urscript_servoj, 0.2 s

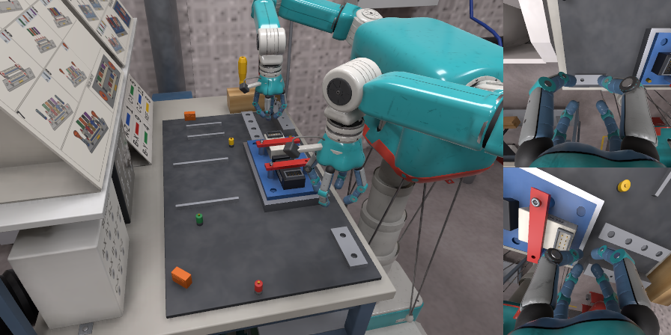R joints 95 53 -83 118 -80 80 16, 375 -142 125, -1 -1 -100, -39 -92 1, 20, tips 0 -17 123, 17 0 123, 0 17 123, -17 0 123. L joints 98 85 -82 122 -70 87 11, 370 310 200, 0 -1 -100, 71 -71 0, 45, tips 0 29 123, 29 0 123, 0 -29 123, -29 0 123. Torso joints 457. Base. Camera 625 780 636, -17 -79 -60, -98 21 1
servoj([1.6633, 0.9265, -1.4421, 2.0608, -1.3884, 1.4025, 0.2821]) # right
rq_move(214) # right
set_thumb([0.000, -0.017, 0.123]) # right
set_index([0.017, 0.000, 0.123]) # right
set_middle([0.000, 0.017, 0.123]) # right
set_ring([-0.017, 0.000, 0.123]) # right
servoj([1.7129, 1.4915, -1.4241, 2.1365, -1.2180, 1.5124, 0.1970]) # left
rq_move(165) # left
set_thumb([0.000, 0.029, 0.123]) # left
set_index([0.029, 0.000, 0.123]) # left
set_middle([0.000, -0.029, 0.123]) # left
set_ring([-0.029, 0.000, 0.123]) # left
set_torso([0.457])
set_base([0.000, 0.000, 0.0000])

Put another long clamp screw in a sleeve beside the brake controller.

servoj([1.6382, 1.0787, -1.4514, 2.1990, -1.3997, 1.3866, 0.0772]) # right
rq_move(213) # right
set_index([0.017, 0.000, 0.122]) # right
set_ring([-0.018, 0.000, 0.123]) # right
servoj([1.7131, 1.4922, -1.4240, 2.1375, -1.2185, 1.5126, 0.1973]) # left
set_thumb([0.000, 0.030, 0.123]) # left
set_middle([0.000, -0.029, 0.124]) # left
set_base([0.000, 0.000, 0.0001])
